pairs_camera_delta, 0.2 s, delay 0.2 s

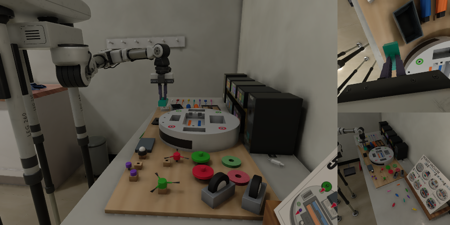R -29 -77 960, 2 96 29, 99 2 -14, 12. Base. Camera 339, -2 -96 -29

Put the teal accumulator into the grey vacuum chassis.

position x=+38 y=+28 z=-106 rotation rx=+0.1 ry=+1.3 rz=+0.5 grip=-3 | base forward=+0 left=+0 turn_left=+0.0
